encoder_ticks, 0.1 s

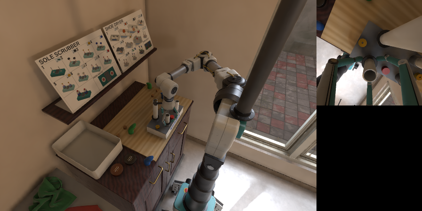R joints 76 57 -87 127 -102 87 -21, 349 -170 117, 2 0 -100, 0 -100 0, 49, tips 0 -30 198, 26 17 199, -27 17 199. Torso joints 497. Base. Camera 44 551 1019, 33 -64 -69, -89 -46 0
2916,2701,1057,3491,882,3040,1814,49,0,-30,198,26,17,199,-27,17,199,497,0,0,2048

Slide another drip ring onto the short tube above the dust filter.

2916,2701,1057,3491,882,3040,1814,52,0,-31,198,28,18,199,-28,18,199,497,0,0,2048
